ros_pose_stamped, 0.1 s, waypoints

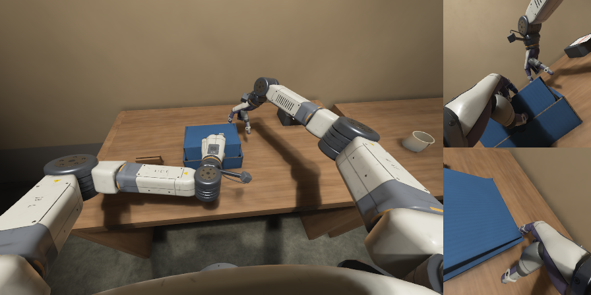R 680 -145 860, -31 5 -95, 75 62 -21, 96, tips 15 -12 123, 24 106 124, 6 106 126, -10 40 66, -21 39 59. L 527 -43 908, 60 -11 -79, -78 14 -61, 33, tips 15 -14 124, 15 -80 125, 6 -44 74, -10 -40 66, -22 -39 60. Base. Camera 127 -8 1377, 65 -7 -76, -10 -99 0
right_pose: {position: {x: 0.6802, y: -0.1451, z: 0.8602}, orientation: {x: -0.432, y: -0.888, z: 0.045, w: 0.153}}
right_gripper: {position: 0.0960}
right_thumb: {thumb_x: 0.0153, thumb_y: -0.0122, thumb_z: 0.1228}
right_index: {index_x: 0.0240, index_y: 0.1059, index_z: 0.1242}
right_middle: {middle_x: 0.0059, middle_y: 0.1062, middle_z: 0.1255}
right_ring: {ring_x: -0.0099, ring_y: 0.0404, ring_z: 0.0663}
right_little: {little_x: -0.0214, little_y: 0.0392, little_z: 0.0595}
left_pose: {position: {x: 0.5268, y: -0.0432, z: 0.9078}, orientation: {x: -0.606, y: 0.727, z: -0.247, w: 0.208}}
left_gripper: {position: 0.0326}
left_thumb: {thumb_x: 0.0150, thumb_y: -0.0143, thumb_z: 0.1239}
left_index: {index_x: 0.0147, index_y: -0.0803, index_z: 0.1250}
left_middle: {middle_x: 0.0057, middle_y: -0.0436, middle_z: 0.0737}
left_ring: {ring_x: -0.0098, ring_y: -0.0405, ring_z: 0.0662}
left_little: {little_x: -0.0216, little_y: -0.0386, little_z: 0.0597}
base: {forward: 0.0000, left: 0.0000, turn_left: 0.000}

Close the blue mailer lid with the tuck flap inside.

right_pose: {position: {x: 0.6800, y: -0.1451, z: 0.8599}, orientation: {x: -0.432, y: -0.887, z: 0.044, w: 0.154}}
right_thumb: {thumb_x: 0.0144, thumb_y: -0.0120, thumb_z: 0.1226}
right_index: {index_x: 0.0246, index_y: 0.1051, index_z: 0.1241}
right_middle: {middle_x: 0.0058, middle_y: 0.1064, middle_z: 0.1255}
right_ring: {ring_x: -0.0100, ring_y: 0.0396, ring_z: 0.0658}
right_little: {little_x: -0.0213, little_y: 0.0393, little_z: 0.0596}
left_pose: {position: {x: 0.5219, y: -0.0425, z: 0.9034}, orientation: {x: -0.624, y: 0.746, z: -0.180, w: 0.149}}
left_gripper: {position: 0.0331}
left_thumb: {thumb_x: 0.0150, thumb_y: -0.0133, thumb_z: 0.1239}
left_index: {index_x: 0.0147, index_y: -0.0799, index_z: 0.1250}
left_middle: {middle_x: 0.0067, middle_y: -0.0436, middle_z: 0.0747}
left_ring: {ring_x: -0.0098, ring_y: -0.0398, ring_z: 0.0655}
left_little: {little_x: -0.0211, little_y: -0.0386, little_z: 0.0590}
